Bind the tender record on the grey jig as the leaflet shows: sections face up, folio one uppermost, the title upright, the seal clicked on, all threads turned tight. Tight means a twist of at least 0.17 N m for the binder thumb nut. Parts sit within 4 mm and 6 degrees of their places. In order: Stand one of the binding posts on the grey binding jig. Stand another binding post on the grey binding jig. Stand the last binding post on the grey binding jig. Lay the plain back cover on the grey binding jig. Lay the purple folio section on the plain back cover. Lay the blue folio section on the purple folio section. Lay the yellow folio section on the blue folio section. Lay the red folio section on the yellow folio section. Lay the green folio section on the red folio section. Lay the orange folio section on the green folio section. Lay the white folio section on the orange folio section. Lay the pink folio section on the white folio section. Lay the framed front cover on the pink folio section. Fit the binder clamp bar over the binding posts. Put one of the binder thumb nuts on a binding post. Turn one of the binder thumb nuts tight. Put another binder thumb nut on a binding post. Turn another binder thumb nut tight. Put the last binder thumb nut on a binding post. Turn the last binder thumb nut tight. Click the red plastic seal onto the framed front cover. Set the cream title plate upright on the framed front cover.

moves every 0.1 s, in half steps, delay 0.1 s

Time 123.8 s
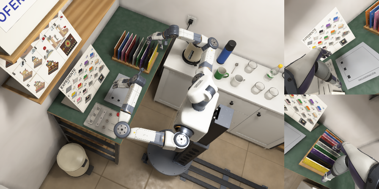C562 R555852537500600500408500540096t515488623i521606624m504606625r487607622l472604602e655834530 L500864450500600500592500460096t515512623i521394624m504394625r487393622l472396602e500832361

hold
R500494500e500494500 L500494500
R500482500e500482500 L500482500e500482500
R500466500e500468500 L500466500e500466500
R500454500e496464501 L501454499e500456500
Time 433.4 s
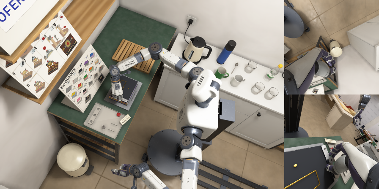C562 R492898450498600496539497408032t515524625i524570625m507570625r490540566l479539560e554829506 L491881311407531519469405504010t515466624i524441625m507440625r490460566l479461559e581810254

R497498499502386499500e425488393
R496498497502390499500
R496498497504402500500
R497498499504424500500e472488440
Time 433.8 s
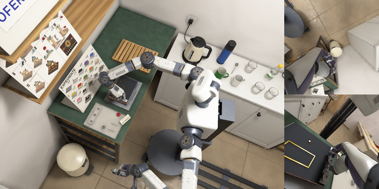C562 R492898449502600495594496466032t515524625i524570625m507570625r490540566l479539560e539828485 L491881311407531519469405504010t515466624i524441625m507440625r490460566l479461559e581810254

R496498502504458500500
hold
hold
hold
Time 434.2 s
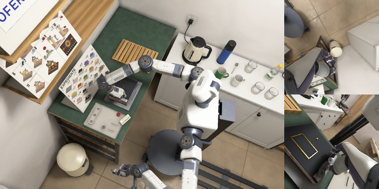C562 R492898449503600498600496492032t515524625i524570625m507570625r490540566l479539560e536827477 L491881311407531519469405504010t515466624i524441625m507440625r490460566l479461559e581810254

R499500498t500507500i500496501m499494500
R498498496
R499500498500502500500i500495500m500494500
R500502500500512500500t500505499i500496499m500498499
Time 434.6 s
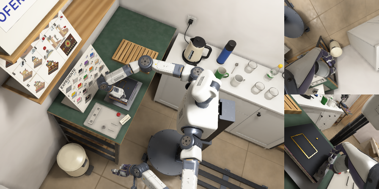C562 R492898449503600498600497491022t515529625i524567626m506565626r490540566l479539560e535826476 L491881311407531519469405504010t515466624i524441625m507440625r490460566l479461559e581810254

R501502502500548500500t500511497i499494498m500495498r500500498l500501498
R501502502499586503500t501516495i499492498m500493497r500500497l501500497e530506568
R502502504499606503500t502514495i499494498r500500497l501501497
R504500503498612501500t502513496m499492497r500500497l501501497e558502603
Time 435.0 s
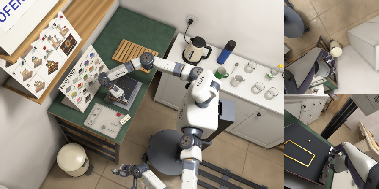C562 R492898449501600497586498450017t515532624i524563625m507564625r490540563l479539557e538828483 L491881311407531519469405504010t515466624i524441625m507440625r490460566l479461559e581810254

R504500503498614501500t502512497r500500497
R503500501498614501500t502513496r500500497l500500498e577494599
R503500501499614503500t502515496i499494499r500500497l500500498
R503500501499612503500t502514496l500500498e572472574
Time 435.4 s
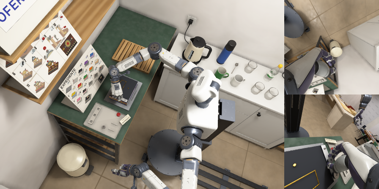C562 R492898449498600498509499400017t515532624i523563625m506564625r490540560l479540554e556826509 L491880311407531519469405504010t515466624i524441625m507440625r490460566l479461559e581810254

R504500498496590502500t502513496i499495499r500501497l500501498
R504500498496568502500t502511497m500494499l500501498
R499500498501558502500t502509498i500496499m501495499e512454514
R499502498501554502500t502507498i500497499m501496499r499501499l500501499e495434503
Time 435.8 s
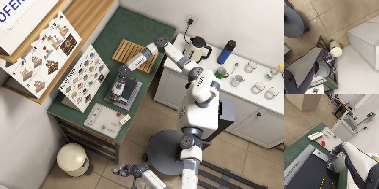C562 R492898449496600499453498412017t515531624i523563625m506564626r490541557l478541551e564818517 L491880311407531519470405504010t515466624i524441625m507440625r490460566l479461559e581810254

R502502499499546503500t502506498i500498499m500497498r499502500
R502500499500538500500t502505499i500499500m500498499l500500501e481438483
R502500499499534498500m500497499r500500502l501499502e480448479
R502500499499532498500t502508498i499497499m500495498
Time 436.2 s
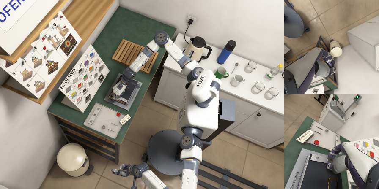C562 R493898449495600501431497428019t515531624i524564625m506565625r490543557l478542552e561808515 L491881311407531519469405504010t515466624i524441625m507440625r490460566l479461559e581810254

R502502499500532500500t502510497i499496499m499494498r500500501
R500502500500534500500t502509498i499497499r500501499l500500499
R500500500500536500500r500501498
R500502500500554500500l500501498e507548505 Le500500500
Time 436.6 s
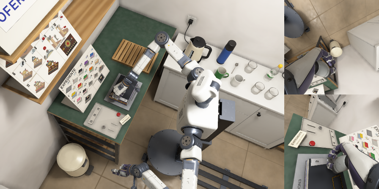C562 R493898449496600501414497450017t516532624i523563625m506564625r490543557l478541552e563812516 L491880311407531519469405504010t515466624i524441625m507440625r490460566l479461559e581810254

R499502498501578502500
R499500498501594502500t501507498m500496499e473546476
R497500499501604502500
R496502497501612502500t500506498i500497499l500500501e439542438
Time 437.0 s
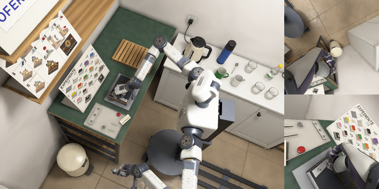C562 R493898449497600503400496503018t516532624i523563625m506565625r490543556l478542551e561820515 L491880311407531519469405504010t515466624i524441625m507440625r490460566l479461559e581810254

R498502496500616500500e434540424
R499502498500616500500r500500501
R499500498502616499500t502509498m500494498e445540416
R499502498501608497500t502511497i499496499r500500499e448518417
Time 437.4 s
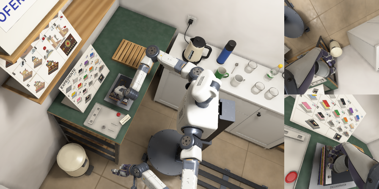C562 R492898449499600504446496584018t515531624i524563625m506564625r490543557l478542552e546831495 L491881311407531519469405504010t515466624i524441625m507440625r490460566l479461559e581810254

R499502498501596497500l501500499e454488427
R500500500502572499500t502510497e466478446
R502500499502534499500
R502500499
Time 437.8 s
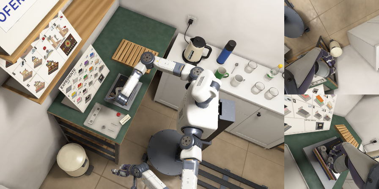C562 R492898448502600505494496600017t515532624i524563625m506564625r490543556l478542551e540829485 L491881311407531519469405504010t515466624i524441625m507440625r490460566l479461559e581810254

hold
Rt501508498
Rt501505499i499497499m500497499
Rt500501500i500499500m500499500
Rt500498500i500502500m500502500
Rt500496500i500504500m500504500
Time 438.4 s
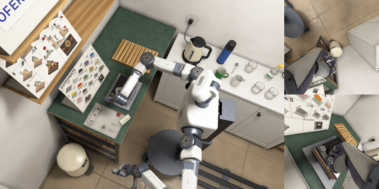C562 R492898448502600505495496600019t516531624i524564625m506565626r490543556l478542551e539829484 L491881311407531519469405504010t515466624i524441625m507440625r490460566l479461559e581810254

Rt500493500i500506500m500506500r500499502l500499501
Ri500506500m500504500r500499504l500498504
Ri500503500l500499503
Rr500499506l501499505
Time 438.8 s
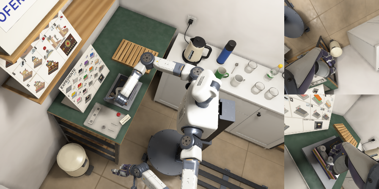C562 R492898448502600505495496600031t515525624i524571625m506570626r490542559l478540553e539829484 L491881311407531519469405504010t515466624i524441625m507440625r490460566l479461559e581810254

Ri500499500l500500503
Rm501500500r500499505l500500503e503512501
Rr500500502l500500502e505524502
R501500502500496500500r500500502e507524505
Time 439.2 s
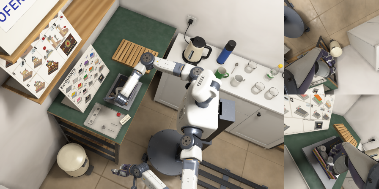C562 R492898448502600505495496600032t515524624i524570625m506570626r490540565l478540558e540831485 L491881311407531519469405504010t515466624i524441625m507440625r490460566l479461559e581810254

R498498501500482500500e509510513
R500498500500460500500l500499501
R503500501500428500500
R503500501500402500500e531464565
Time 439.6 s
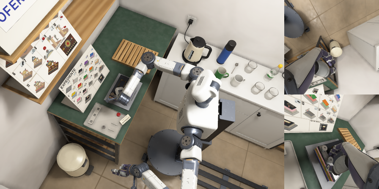C562 R492898448501600505473496596032t515524624i524570625m507570626r490540566l478539559e541832487 L491881311407531519469405504010t515466624i524441625m507440625r490460566l479461559e581810254

R503500501499392498500
R503498501499390498500l501500500e551460577
R504500503500390500500
R503500501500392500500e564466572
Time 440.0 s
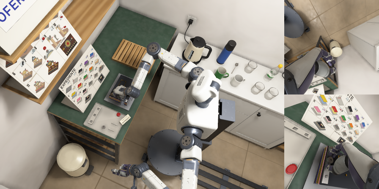C562 R492898448498600505408496538032t516524624i524570625m507570626r490540566l479539559e553823507 L491881311407531519469405504010t515466624i524441625m507440625r490460566l479461559e581810254

R501500502499388498500e560460560
R502500504497394499500t499499500
R502500504497416499500e528458526
R499498503497430499500
